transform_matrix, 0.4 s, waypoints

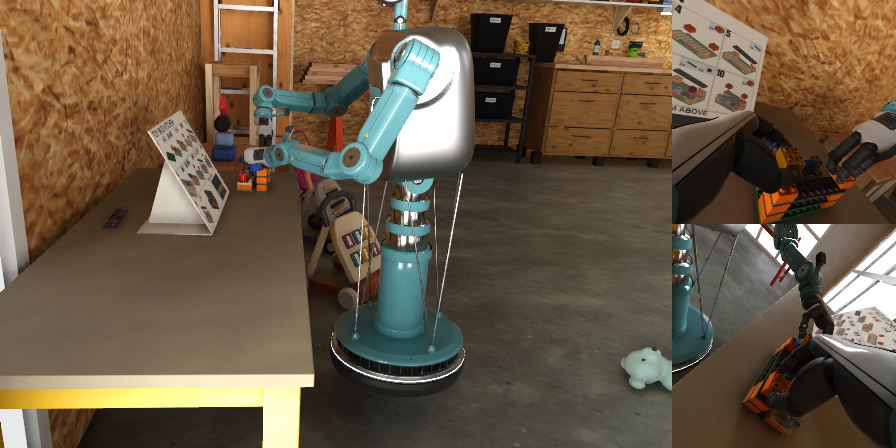R 472 -237 813, -1 1 -100, 7 100 1, 26, tips 15 27 124, 21 68 125, 4 68 125. L 497 -105 827, -5 -91 -42, -100 6 0, 26, tips 16 -29 123, 22 -70 125, 5 -70 125. Base. Camera 442 1774 1223, -11 -95 -31, -99 10 5
right matrix: -0.998 0.067 -0.014 0.472 0.067 0.998 0.007 -0.237 0.015 0.006 -1.000 0.813; gripper: 0.026; thumb: 0.015 0.027 0.124; index: 0.021 0.068 0.125; middle: 0.004 0.068 0.125
left matrix: -0.027 -0.998 -0.050 0.497 -0.415 0.056 -0.908 -0.105 0.910 -0.004 -0.416 0.827; gripper: 0.026; thumb: 0.016 -0.029 0.123; index: 0.022 -0.070 0.125; middle: 0.005 -0.070 0.125
base: 0.000 0.000 0.000

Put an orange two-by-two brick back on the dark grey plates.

right matrix: -0.998 0.066 -0.015 0.473 0.066 0.998 0.007 -0.238 0.015 0.006 -1.000 0.804; gripper: 0.012; thumb: 0.017 0.048 0.118; index: 0.021 0.053 0.121; middle: 0.004 0.061 0.122
left matrix: -0.029 -0.998 -0.055 0.496 -0.427 0.063 -0.902 -0.104 0.904 -0.003 -0.428 0.823; gripper: 0.011; thumb: 0.013 -0.052 0.115; index: 0.020 -0.053 0.120; middle: 0.004 -0.063 0.123
